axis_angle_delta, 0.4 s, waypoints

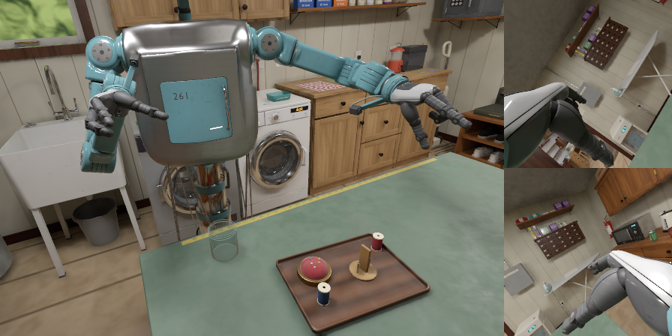R 482 -97 369, 66 71 -25, 75 -64 14, 96, tips 15 -12 123, 21 106 124, 4 106 125. L 553 476 298, 64 28 -72, -76 7 -65, 72, tips 15 12 123, 15 -106 124, 6 -44 75. Camera 1017 32 511, -89 12 -44, 17 98 -6

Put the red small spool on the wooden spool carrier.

right position: 0.0 0.0 0.0
left position: -1.6 -0.8 -10.9; rotation: -0.80 0.51 0.32 37.1; gripper: 7.2; thumb: 0.0 0.0 0.0; index: 0.0 0.0 0.0; middle: 0.0 0.0 0.0
